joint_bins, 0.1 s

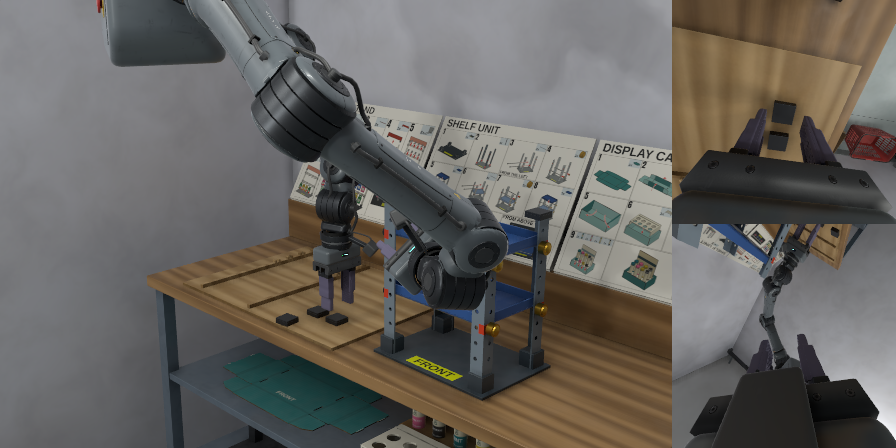R joints 16 63 -52 79 -62 70 128, 312 -283 340, -2 100 0, -73 -1 -68, 38. L joints 56 25 -123 76 -37 -19 -102, 350 186 59, 0 0 -100, -89 -45 0, 48. Torso joints 772. Base. Camera -137 -1520 754, 26 92 -28, 96 -28 -1

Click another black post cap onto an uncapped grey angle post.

128 128 128 128 128 128 128 102 126 126 128 123 130 130 126 131 128 128 128 128
